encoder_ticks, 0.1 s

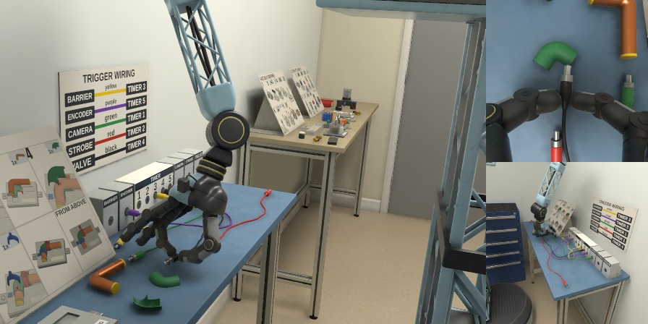R joints 15 84 -1 120 -49 -41 37, 450 21 889, 20 44 -88, 97 -20 12, 9, tips 0 -19 157, 30 107 169, 0 13 160, -30 107 170. Torso joints 923. Camera 48 921 1350, 28 -93 -25, -95 -30 6
2218,3007,2034,3416,1494,1583,2466,9,0,-19,157,30,107,169,0,13,160,-30,107,170,923

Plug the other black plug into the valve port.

2219,2997,2034,3425,1492,1585,2467,5,0,-17,156,30,108,169,0,11,159,-30,110,168,923
